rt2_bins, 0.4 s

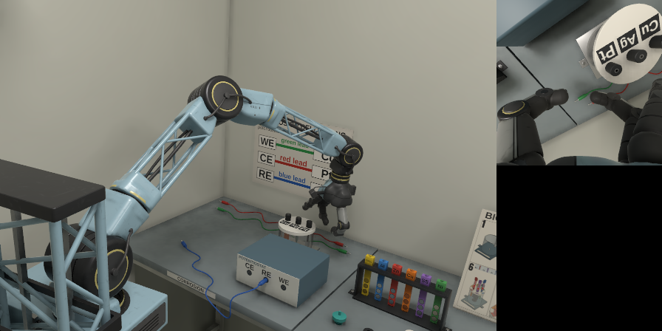R 817 -311 919, 6 9 -99, 69 72 11, 35, tips 0 -30 158, 30 125 157, 0 28 160, -30 125 157. Base. Camera -601 -666 1597, 86 40 -31, 44 -90 5

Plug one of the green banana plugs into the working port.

0 180 110 87 123 131 122 195 128 128 128 128 128 128 128 128 128 128 128 128 128 128 128
